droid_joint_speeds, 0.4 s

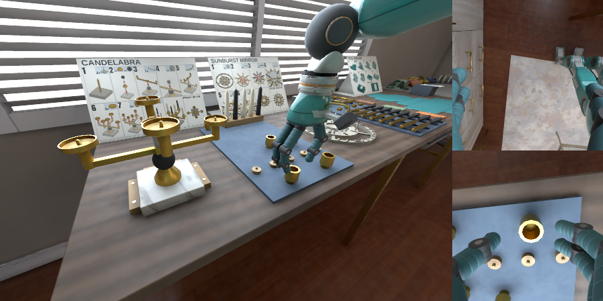R joints 53 91 -60 122 82 -69 -34, 354 -359 71, 0 1 -100, 16 99 1, 60, tips 0 -39 145, 12 38 146, -12 38 147. L joints 88 137 -54 120 -55 102 -77, 221 468 396, 0 0 -100, 0 -100 0, 126, tips 0 75 145, 12 -74 147, -12 -74 147. Torso joints 464. Base. Head -34 30. Camera 182 -50 277, 72 -48 -50, -56 -83 0

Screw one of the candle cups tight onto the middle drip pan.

[-0.03, -0.08, -0.03, -0.05, -0.08, 0.01, 0.02, 0.60, 0.000, 0.012, 0.000, 0.000, -0.013, 0.000, 0.000, -0.012, 0.000, 0.00, 0.00, 0.00, 0.00, 0.00, 0.00, 0.00, 0.00, 0.000, 0.000, 0.000, 0.000, 0.000, 0.000, 0.000, 0.000, 0.000, 0.000, 0.000, 0.000, 0.000, 0.00, 0.00]
